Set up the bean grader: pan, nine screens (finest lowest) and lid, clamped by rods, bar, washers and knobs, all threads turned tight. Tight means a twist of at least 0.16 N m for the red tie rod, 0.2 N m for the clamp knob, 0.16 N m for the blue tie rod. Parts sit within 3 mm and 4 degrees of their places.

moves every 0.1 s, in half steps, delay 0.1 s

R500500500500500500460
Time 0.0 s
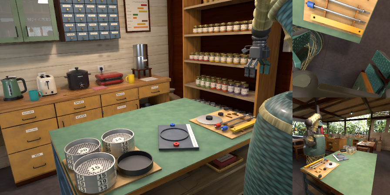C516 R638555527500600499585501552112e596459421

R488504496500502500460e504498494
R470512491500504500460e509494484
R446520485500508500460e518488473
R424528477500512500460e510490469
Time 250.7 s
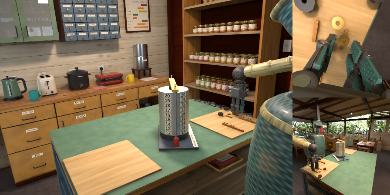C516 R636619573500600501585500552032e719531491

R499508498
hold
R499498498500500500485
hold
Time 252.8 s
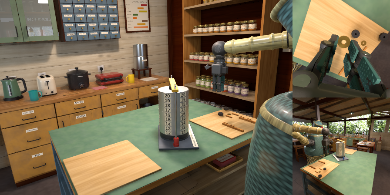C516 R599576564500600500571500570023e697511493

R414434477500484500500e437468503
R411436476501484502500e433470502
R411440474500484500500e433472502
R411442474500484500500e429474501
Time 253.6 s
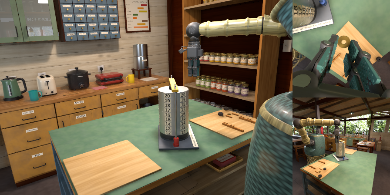C516 R560550553500600500552500585023e666499494

R402458468500482500500e416486497
R402462468500482500500e416490495
R405468469501482502500e417494493
R417480474501484502500e428498493
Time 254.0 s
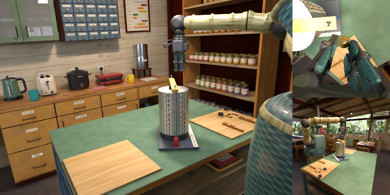C516 R539541547500600500539500592023e647495493

R437496477500488500500e446502497
R464518487e473506503
R485532494501498502500e496510508
R497524499
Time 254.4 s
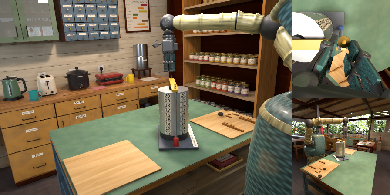C516 R527542543501600500533500595023e635496493

hold
R499498498
hold
hold
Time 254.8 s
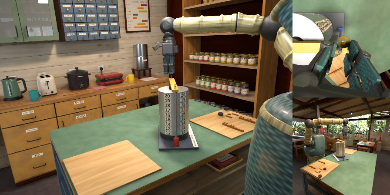C516 R527544542500600500532500595023e636497493

hold
R502500499
R505500496
R509500497
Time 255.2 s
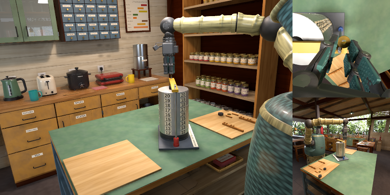C516 R527544542500600500532500595023e636497493

R511500496
R511500494
R509502495
R509502497
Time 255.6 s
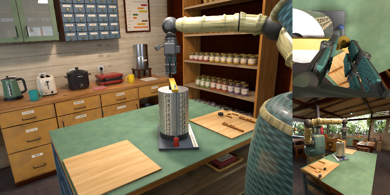C516 R529544542500600500532500595023e639496493

R509502497
R509500497
R509500497
R509500497
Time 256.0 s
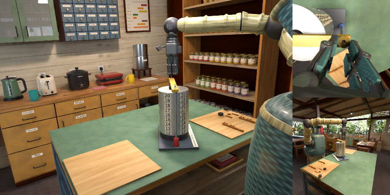C516 R531544541500600500532500595023e641496493

R509502497
R507504495
R503508497
R499510498
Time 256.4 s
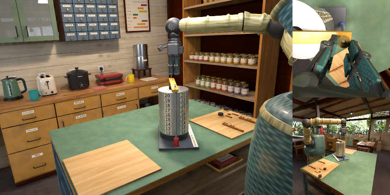C516 R533545540500600500532500595023e643495493

R500510500
R500510500
R499508498
R499510498
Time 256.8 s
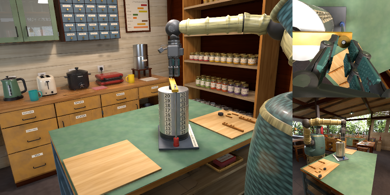C516 R533548540500600500532500595023e644496493

R500510500
R500510500
R500510500
R499510498e503508508
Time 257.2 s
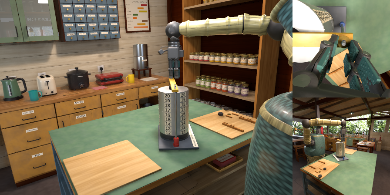C516 R533550540500600500532500595023e644496494

R499510498
R500500500
hold
hold
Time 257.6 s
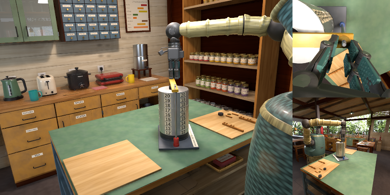C516 R533551540500600500532500595023e644497494

hold
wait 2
R500500500500500500510
R500500500500500500508
hold
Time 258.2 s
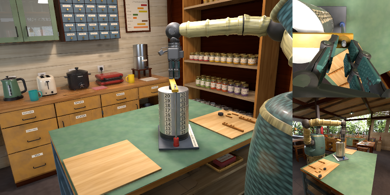C516 R533551540500600500532500595028e644497494

hold
R499498498
R499484498
R499462498
R505450502
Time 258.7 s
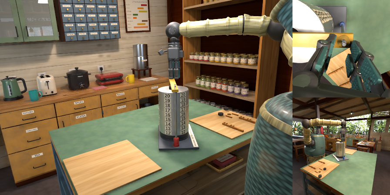C516 R533549540500600500532500595031e644497494

R516452505
R536476513500504500500
R558508520500508500500
R573530528500508500500e565514509
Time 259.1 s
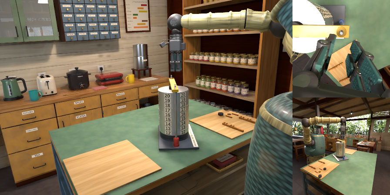C516 R537541542500600500534500594031e646494492

R583540531499508498500e572520513
R585548532499510498500e573522511
R583550531500510500500e572522507
R581550531500510500500e570524506
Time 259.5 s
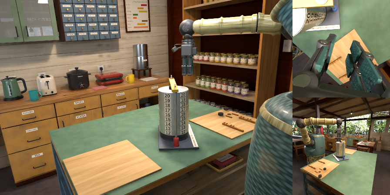C516 R555549548500600500540500592031e661497494

R581552533500508500500e566526507
R579556534500508500500e563528506
R577556533500508500500e559530505
R575558533499508498500e554530504
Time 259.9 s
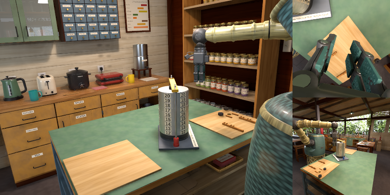C516 R573561555499600500546500589031e677503495

R573558534499510498500e553532505
R573562534502508499500e553534505
R571564535500508500500e550534504
R569566535500508500500e544534504
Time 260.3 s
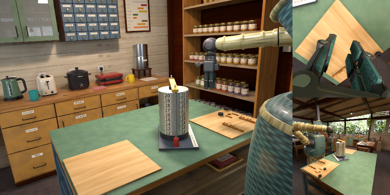C516 R589575563500600500552500586031e689510496

R567568534502508499500e541536503
R566568532502508499500e539536503
R567566534500506500500e535536505
R565568535500506500500e535536503
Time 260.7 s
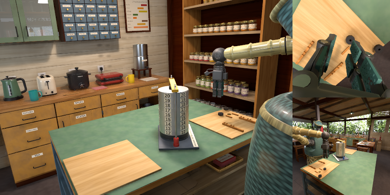C516 R605590571500600500557500582031e698518497

R563570535499508498500e531538504
R560570534502508499500e527538505
R555570530502506499500e525536504
R538560519
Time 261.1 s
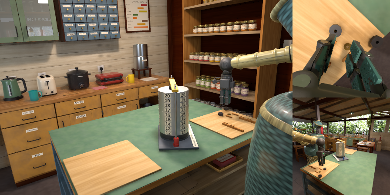C516 R619606578500600500561500579031e705527498

R517548507
R504526501
hold
R499498498500502500500
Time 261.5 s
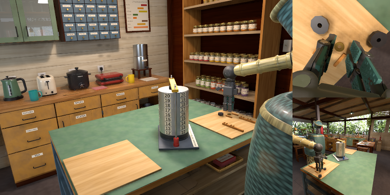C516 R625616581500600500562500578031e707531499

hold
R498500501
R492508503
R485520505
